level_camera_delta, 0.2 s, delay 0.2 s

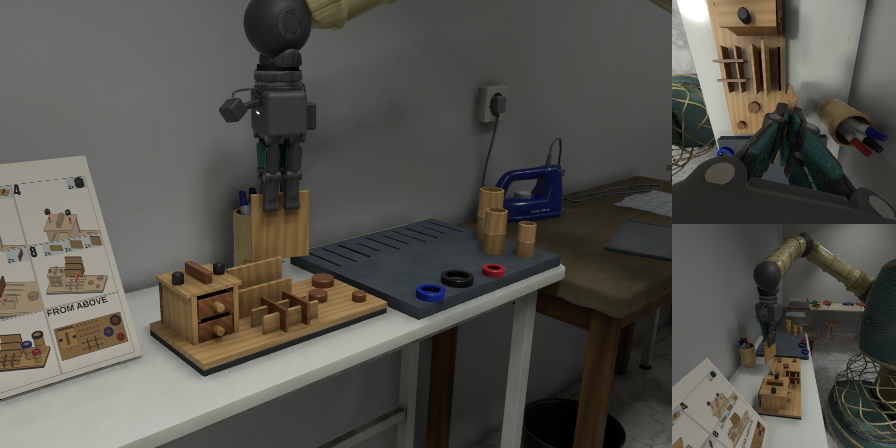R -74 225 898, 1 100 0, -39 0 92, 4. Camera 377, 1 28 96, 100 -2 0

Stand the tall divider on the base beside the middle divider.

R463519450500467501496
